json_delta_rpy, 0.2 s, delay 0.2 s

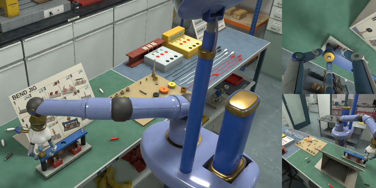R 443 480 120, 3 0 -100, 8 -100 0, 40, tips 0 -28 146, 24 13 146, -23 15 146. Base. Camera -543 1064 1218, 51 -63 -58, -75 -66 5

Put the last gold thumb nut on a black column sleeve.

{"arm": {"position": {"x": 0.6, "y": -5.1, "z": 24.5}, "middle": {"middle_x": -0.8, "middle_y": -1.0, "middle_z": 0.1}}}
